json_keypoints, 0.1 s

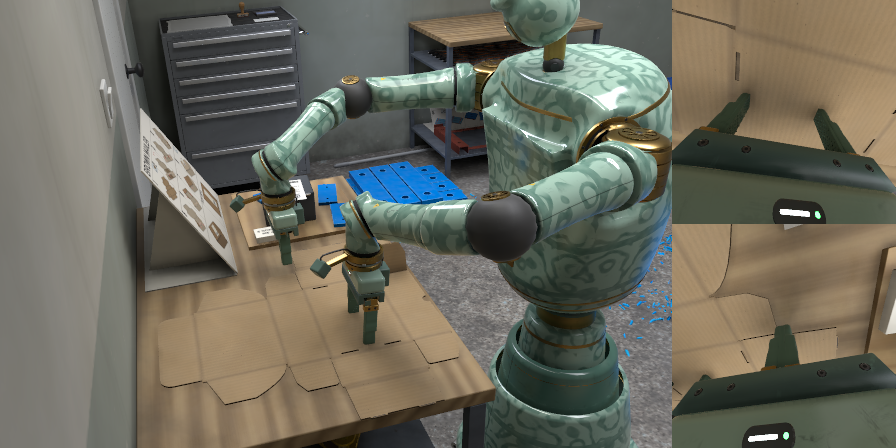R 592 -129 34, -1 4 -100, 1 -100 -4, 0. L 501 112 15, 8 0 -100, 0 -100 0, 90. Base. Camera 758 1082 736, -20 -87 -46, -97 25 -6
{"right": {"points": [593.3, -134.3, 153.9, 591.6, -119.2, 34.5, 591.8, -139.1, 33.6]}, "left": {"points": [492.4, 112.4, 135.0, 501.3, 57.2, 15.4, 501.7, 167.4, 15.3]}, "base": [0.0, 0.0, 0.000]}

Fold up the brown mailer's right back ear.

{"right": {"points": [607.3, -134.1, 151.5, 606.5, -122.1, 31.7, 606.7, -142.1, 31.3]}, "left": {"points": [491.9, 113.5, 123.6, 500.3, 57.8, 4.3, 500.6, 167.8, 3.6]}, "base": [0.1, 0.0, 0.000]}
